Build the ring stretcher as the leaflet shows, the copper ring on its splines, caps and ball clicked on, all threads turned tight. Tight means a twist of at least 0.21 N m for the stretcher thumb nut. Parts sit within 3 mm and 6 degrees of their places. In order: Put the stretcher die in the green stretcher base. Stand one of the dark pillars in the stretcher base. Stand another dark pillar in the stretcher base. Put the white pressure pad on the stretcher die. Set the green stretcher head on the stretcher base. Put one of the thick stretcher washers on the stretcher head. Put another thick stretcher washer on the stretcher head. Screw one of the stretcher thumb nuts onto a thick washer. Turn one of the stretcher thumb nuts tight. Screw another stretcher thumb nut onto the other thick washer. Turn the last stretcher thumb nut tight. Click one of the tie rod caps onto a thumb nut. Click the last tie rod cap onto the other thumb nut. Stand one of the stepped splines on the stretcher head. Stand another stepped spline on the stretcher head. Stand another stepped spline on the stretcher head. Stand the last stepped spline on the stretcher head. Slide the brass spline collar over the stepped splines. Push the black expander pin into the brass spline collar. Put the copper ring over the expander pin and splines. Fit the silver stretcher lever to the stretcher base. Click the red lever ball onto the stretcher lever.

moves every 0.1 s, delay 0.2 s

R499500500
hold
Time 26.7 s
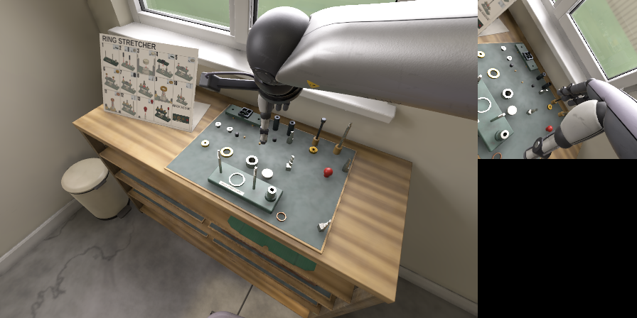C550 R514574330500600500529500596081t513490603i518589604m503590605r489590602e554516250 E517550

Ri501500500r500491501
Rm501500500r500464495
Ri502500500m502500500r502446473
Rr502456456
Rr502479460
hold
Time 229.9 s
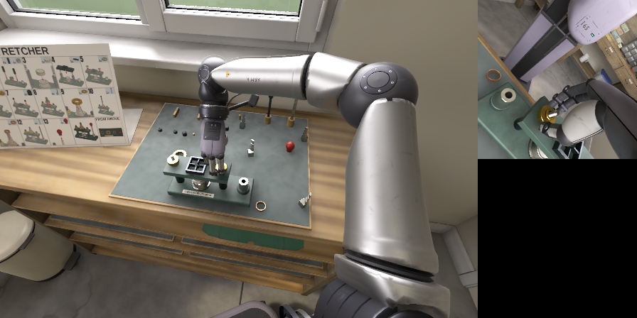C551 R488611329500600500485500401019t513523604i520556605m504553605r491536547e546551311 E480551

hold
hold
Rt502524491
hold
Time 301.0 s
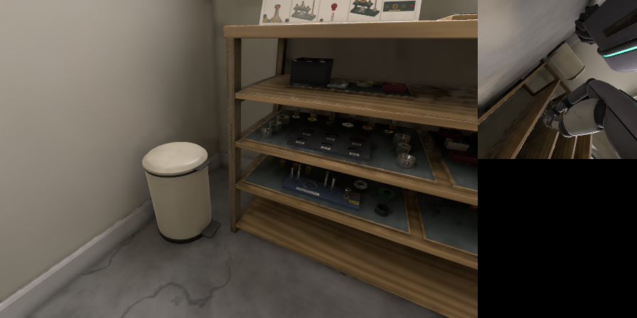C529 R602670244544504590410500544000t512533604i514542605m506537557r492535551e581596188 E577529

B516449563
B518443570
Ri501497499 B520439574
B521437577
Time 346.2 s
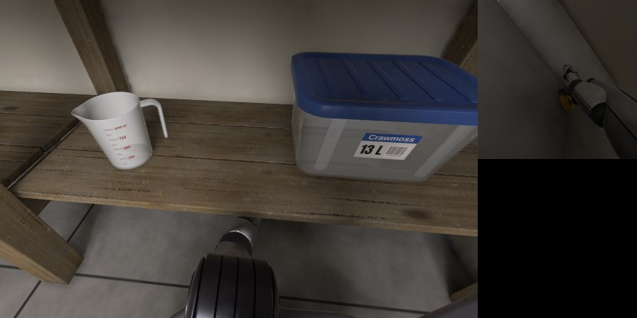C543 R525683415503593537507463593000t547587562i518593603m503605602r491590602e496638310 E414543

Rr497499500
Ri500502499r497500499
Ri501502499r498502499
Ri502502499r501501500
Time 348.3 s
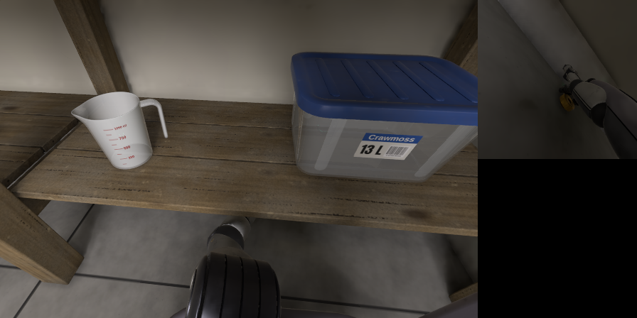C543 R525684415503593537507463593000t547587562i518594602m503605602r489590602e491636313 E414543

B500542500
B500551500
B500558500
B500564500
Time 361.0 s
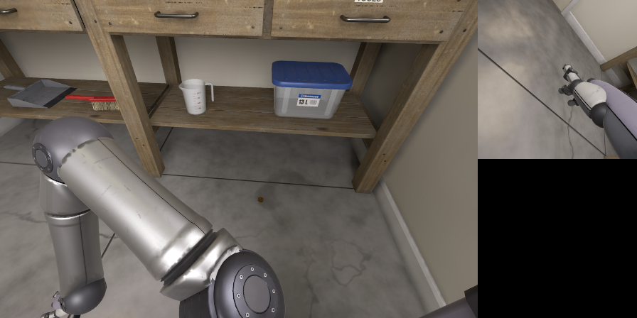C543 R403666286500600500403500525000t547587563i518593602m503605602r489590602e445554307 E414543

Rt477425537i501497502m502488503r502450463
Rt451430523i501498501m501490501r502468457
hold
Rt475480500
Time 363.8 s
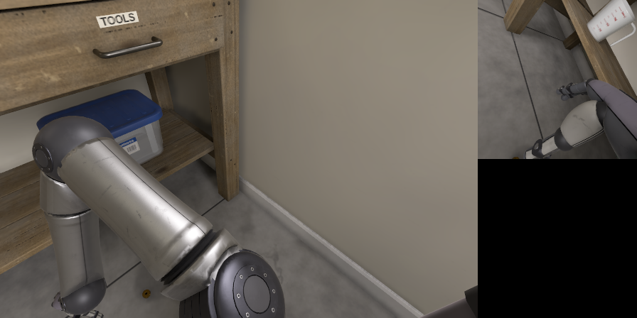C543 R403666286500600500403500525081t512489603i520589604m505589605r491533555e443554303 E414543

B505482465
B504487474
B503492483
hold
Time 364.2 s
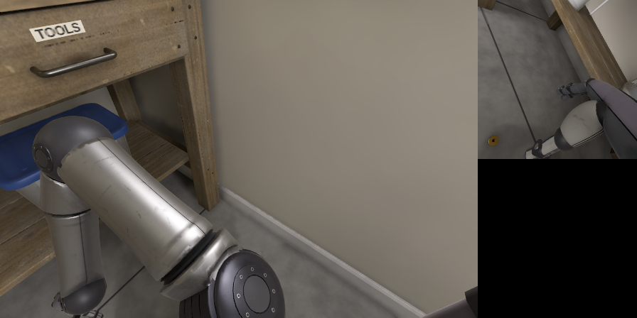C543 R403666286500600500403500525081t512489603i520589604m505589605r491533555e444554305 E414543

hold
hold
B500500500 E506501
E524503
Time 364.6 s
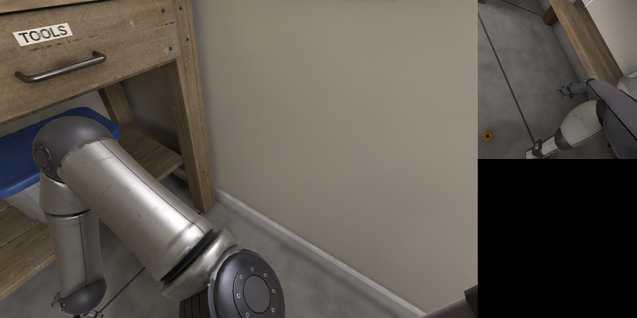C543 R403666286500600500403500525081t512489603i520589604m505589605r491533555e445554307 E414543

E552505
E585508
E615511
E638514
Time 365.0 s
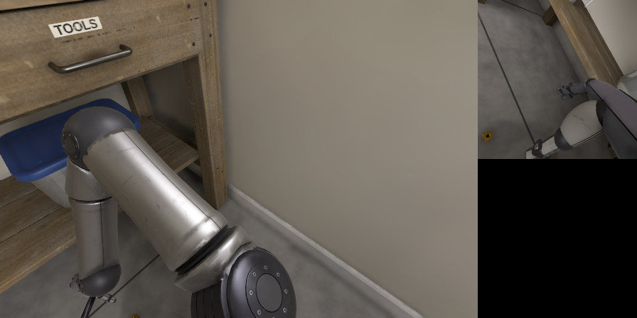C544 R410665298500600500407500537081t512489603i520589604m505589605r491533555e455554313 E421544

E654516
E661516
E659516
E648515
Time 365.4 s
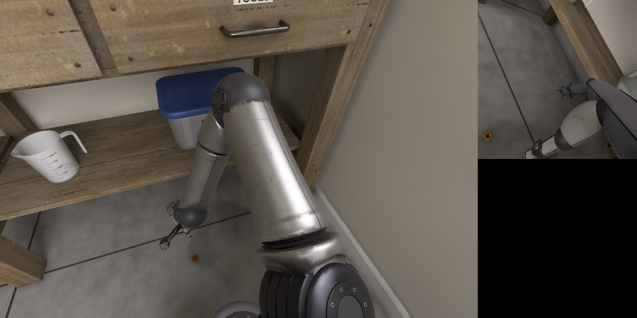C547 R463664335500600500443500582081t512489603i520589604m505589605r491533555e508553323 E455547

E627513
E600510
E566507
hold
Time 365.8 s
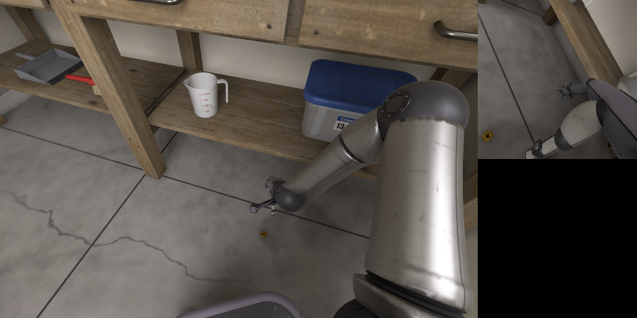C551 R531663337500600500501500600081t512489603i520589604m505589605r491533555e561551301 E490551

hold
hold
hold
hold
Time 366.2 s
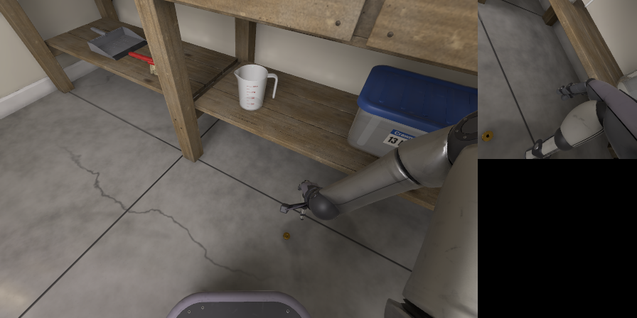C552 R549662330500600500518500598081t512489603i520589604m505589605r491533555e572551289 E500552

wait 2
R499510499t500513501i500492501m500491500
R498522499t500517501i500488501m500487500
R497538498t500515501i500487500m500487500
R496550498t500513500i500489500m500488500
R496558497t500507500i500488500m500488500
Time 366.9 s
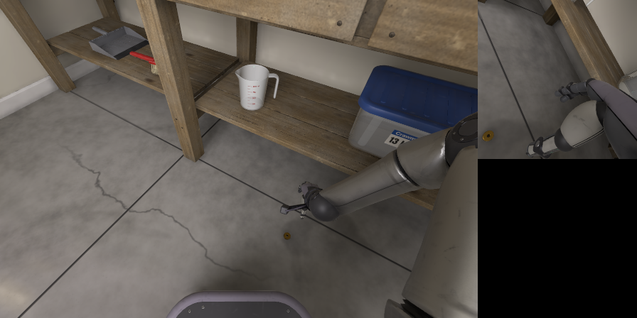C552 R549665330500600500518500598070t513499604i520582606m505582605r491533555e573553290 E500552

R496563497t500506500i500495500m500495500
R496565497i500495500m500495500
R496566497t500503500i500499500m500499500
R496566497t500507500i500497500m500497500r500501498
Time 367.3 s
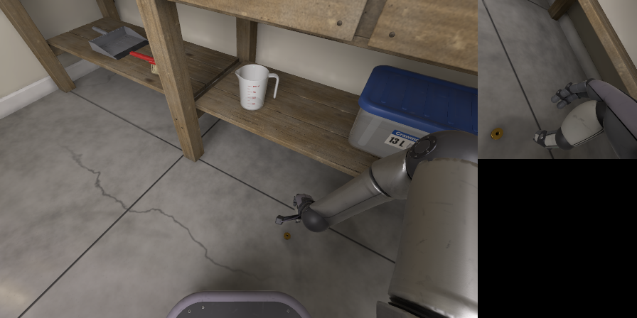C552 R548682329500600500518500598045t513511604i520568605m505568605r491533555e571569296 E500552

R497566497t500501500i500499500m500499500r500501500
R497564497t500504500i500496500m500497500r500500499e484563494
R498559498t500497500i500499500m500499500r500500501e485558490
R499549498
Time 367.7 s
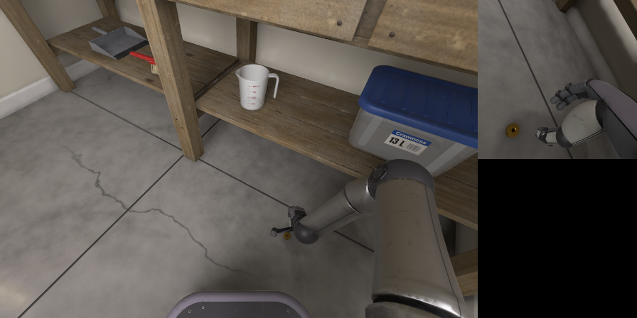C552 R547703329500600500518500598038t513516605i520566605m505566605r491534554e566589298 E500552

R499538499i500501500m500501500
R499524499i500501500
hold
hold
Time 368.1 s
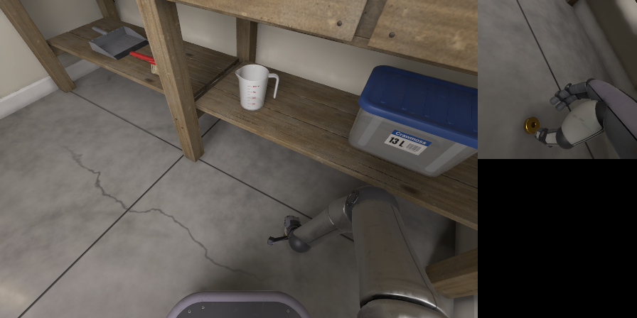C552 R546721328500600500518500598039t512513604i520565605m505565605r491534555e561607294 E500552

hold
hold
hold
hold
R501499500
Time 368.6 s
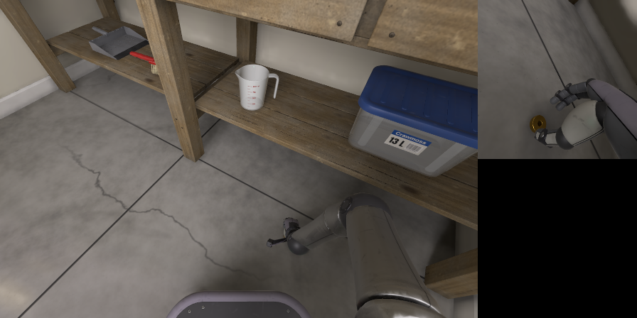C552 R546723328500600500518500598040t512513604i520565605m505566605r491534555e561608294 E500552

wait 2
R505505501
R508511502
R509517502
R508518502
R505513501
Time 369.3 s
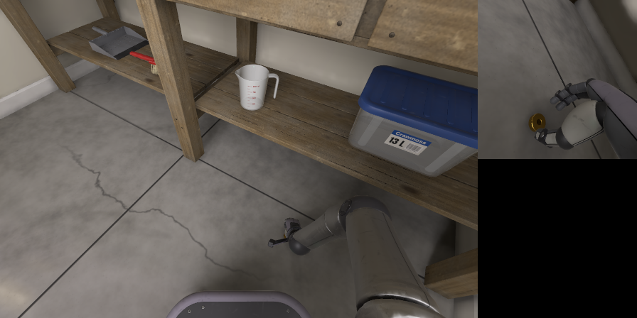C552 R548725328500600500518500598040t512513604i520565605m505566605r491534555e561609293 E500552

hold
hold
hold
hold
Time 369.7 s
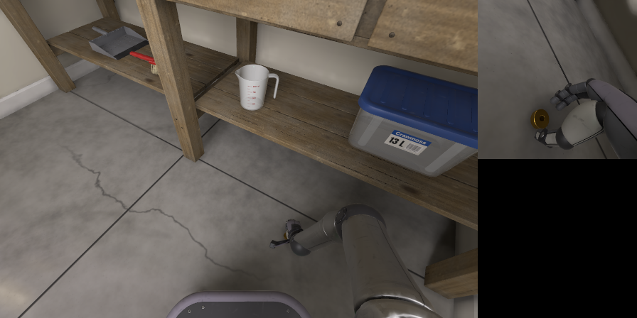C552 R550729329500600500518500598040t512513604i520565605m505566605r491534555e560614291 E500552

R499506500t500504500i500496500m500496500
R499512499t500505500i500495500m500495500
R499515499t500505500i500495500
R499512500t500505500i500495500m500495500
R500508500t500504500i500495500m500495500
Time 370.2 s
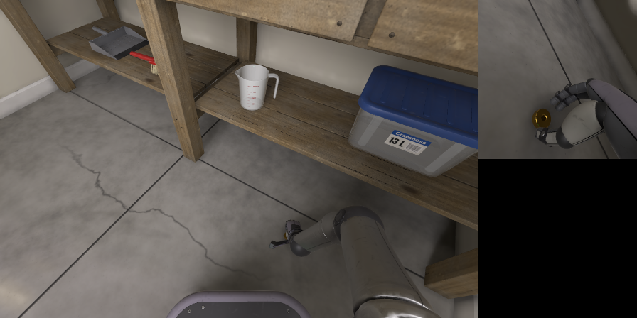C552 R549731329500600500518500598035t513515605i520562605m505563605r491534555e559616290 E500552

Rt500504500i500495500
Rt500504500i500495500m500495500
Rt500499500i500499500m500495500
Rt500499500
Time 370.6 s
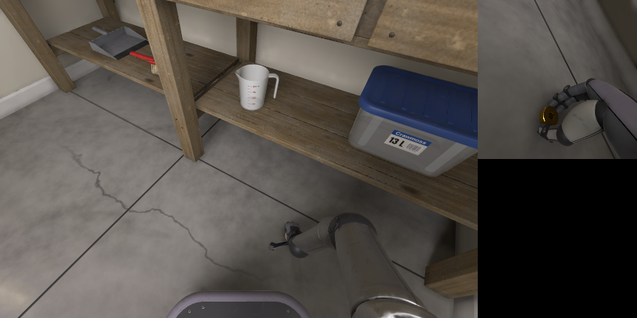C552 R549735329500600500518500598024t513520605i520557606m505557605r491534555e557619288 E500552

Rt500505499i500496499m500500499
Rt501512498i499494499m500499499r500500498
R500498500t501510498i499496499m500500499
R500489500i499496499m500498499r500500498
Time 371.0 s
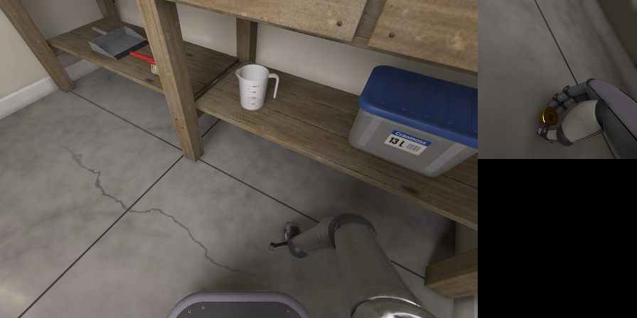C552 R549735329500600500518500598024t512519605i520556606m505554605r491534555e557619288 E500552

R500480500t501509498i499495499m500497499r500500498
R500471500i499494498r500500498
R500466500r500500498
R500466500r500500498
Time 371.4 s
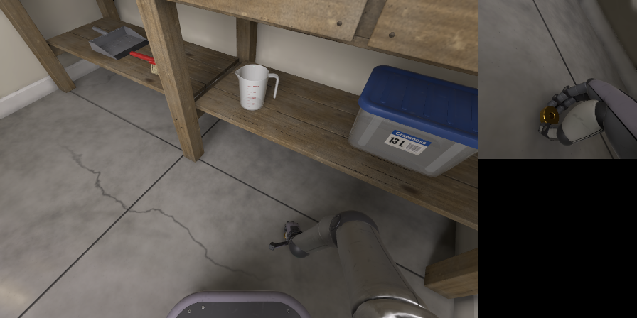C552 R549732328500600500518500598022t513522604i520556606m505556605r491534553e558617290 E500552

R500470500t501509498r500500498
R500479500r500501498
Rm500496499r500501498
Rt501510498i499494499r500501498
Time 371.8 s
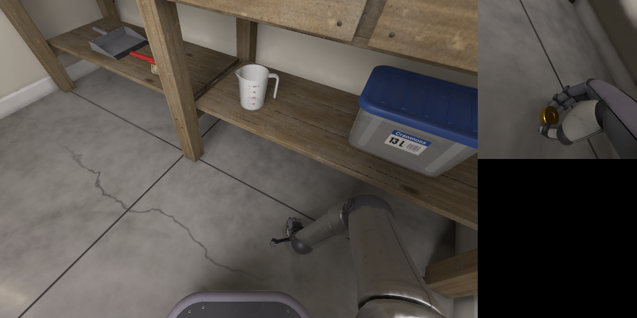C552 R549722328500600500518500598022t513522605i520556605m505555605r491534550e562607294 E500552

Rr500501498
hold
Ri499493498
Rt501511497e504501498
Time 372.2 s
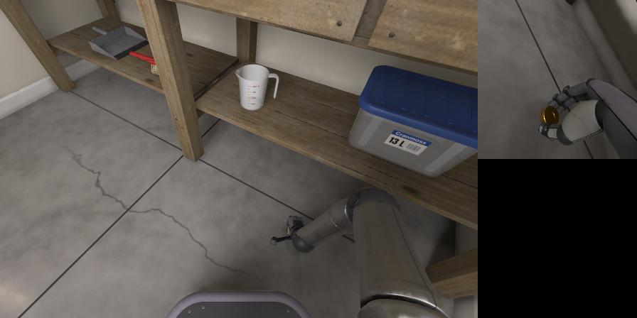C552 R549720329500600500518500598021t513522605i520556606m505555605r491535548e563604295 E500552

Re512504493
Re520507488
Re525510483
Re526512480
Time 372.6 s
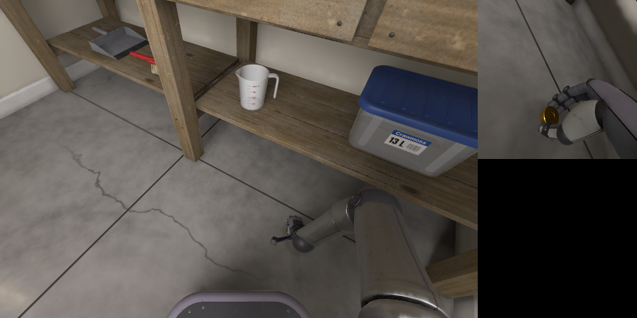C552 R549720329500600500518500598021t513522605i520556606m505555605r491536547e564605294 E500552

Re525513478
Re523514478
R501495501e520509481
R500485500e517496490
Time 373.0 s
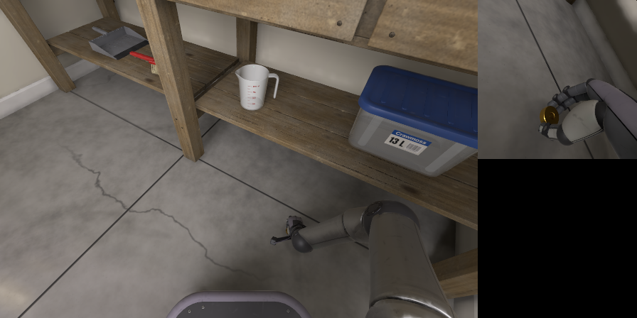C552 R549720328500600500518500598021t513522604i520556606m505555605r491536547e573609287 E500552

R499471499e518481497
R498457498e521469500
R497446498e525462498
R497439497
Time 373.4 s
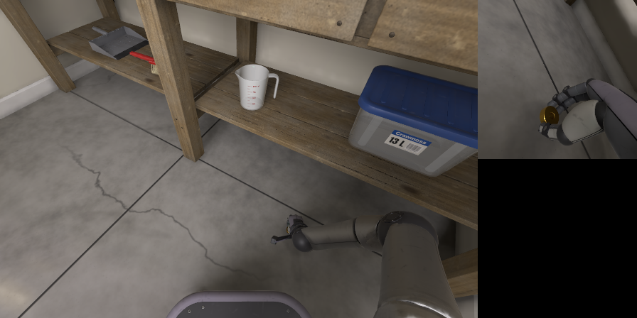C552 R549716328500600500518500598021t513522604i520556606m505555605r491536547e578608284 E500552

R496435497500500500500
R496433496
R496433497
R496433496e521462483
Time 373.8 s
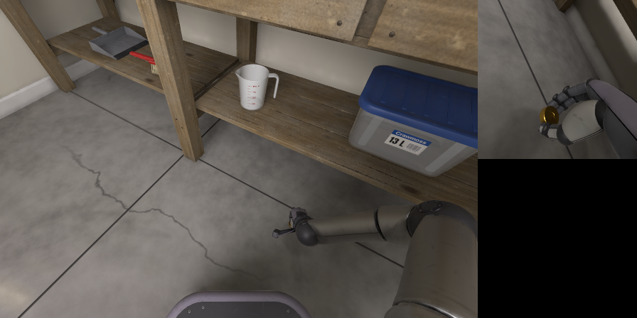C552 R548696328500600500518500598021t513522604i520556606m505555605r491536547e587592283 E500552

R496433497e522463479
R496433496
R496433497
R496433497
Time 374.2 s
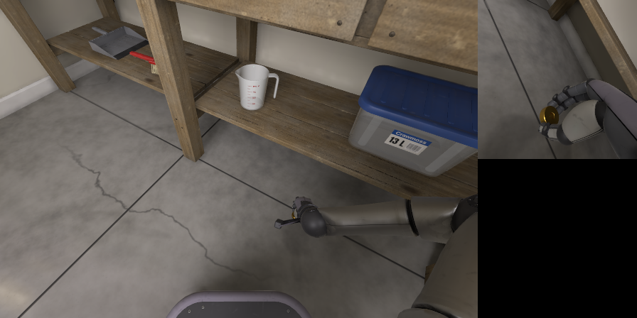C552 R547677327500600500518500598021t513522604i520556606m505555605r491536547e593582278 E500552

R496433497e514474474
R496433496e513478473
R496433496e511481474
R495432497e508482477
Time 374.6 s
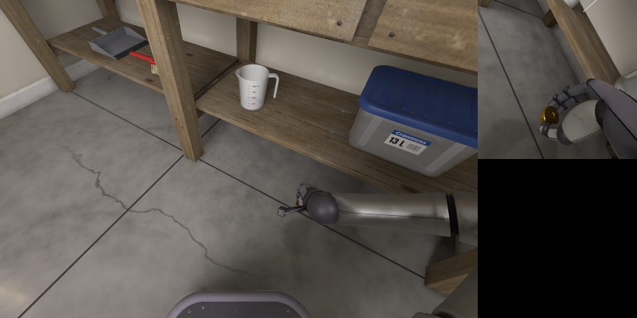C552 R546656326500600500518500598021t513522604i520556606m505555605r491536547e598572271 E500552

R495432497e507484479
R495433497
R496433496
R496433497
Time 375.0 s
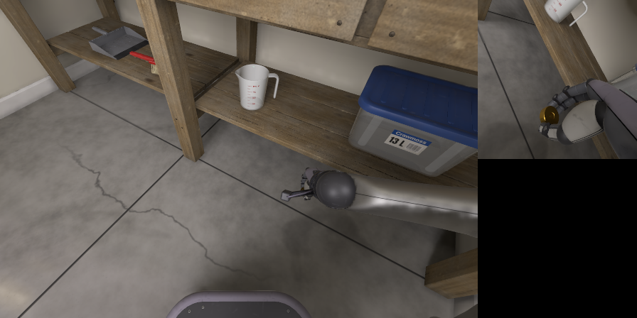C552 R545635325500600500518500598021t513522604i520556606m505555605r491536547e601566263 E500552

R496433497
R496433497
R496433497
R496432497e495481496
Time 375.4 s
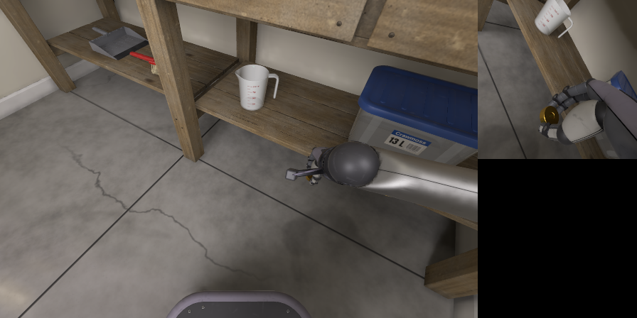C552 R544615324500600500518500598021t513522604i520556606m505555605r491536547e602561258 E500552

R496433496e494482498
R496436496
R496442497
R496452498
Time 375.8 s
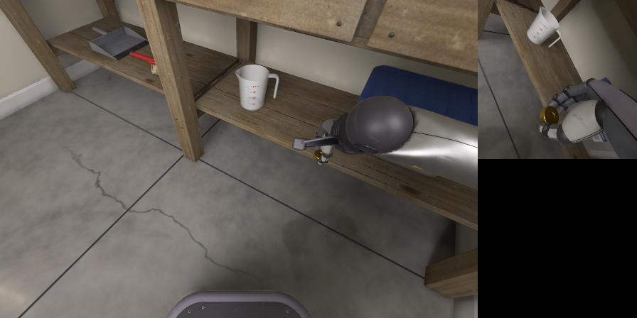C552 R543594323500600500518500598021t513522604i520556606m505555605r491536547e601555256 E500552

R497464498
R498479499
R499489499
hold
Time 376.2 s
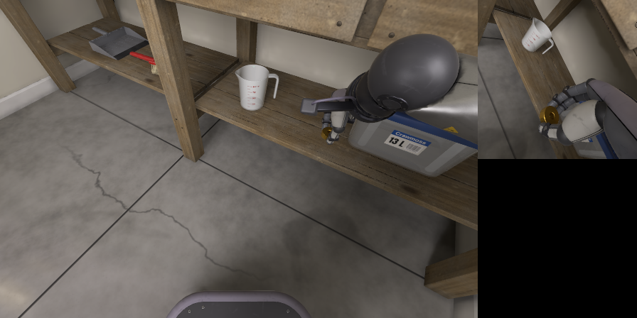C552 R542578323500600500518500598021t513522604i520556606m505555605r491536547e598549256 E500552

hold
hold
hold
B501501503
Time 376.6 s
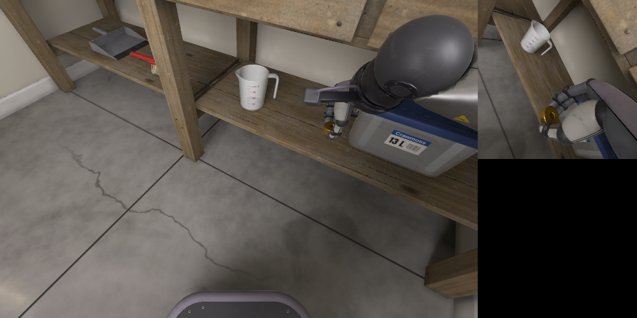C552 R542575322500600500518500598021t513522604i520556606m505555605r491536547e598548256 E500552

B502503511
B504506520
B506508530
Rt500511497m500495498 B508511539
B510514548
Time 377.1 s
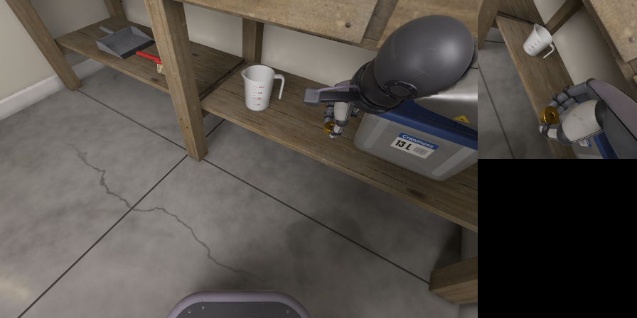C552 R542575322500600500518500598021t513522604i520556606m505555605r491536547e598548256 E500552

B511516555
B512518562
B513519568
B514521574
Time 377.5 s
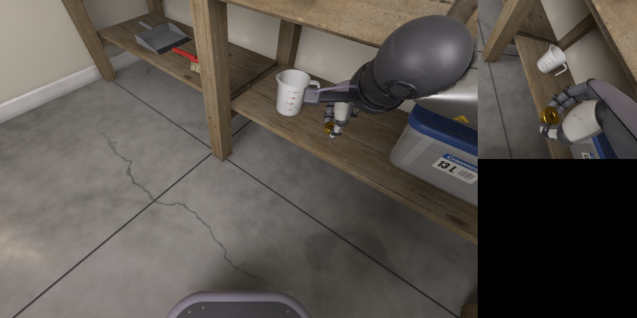C552 R542575322500600500518500598021t512522604i520556605m505555605r491536547e598548256 E500552

B514523578
B515524580
B515524582
B516524583
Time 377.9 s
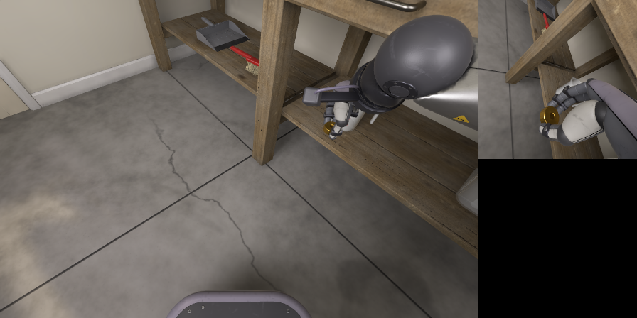C552 R541575322500600500518500598021t512522604i520556605m505555605r491536547e598548256 E500552

B515524583
B515523582
B515523579
B514522575
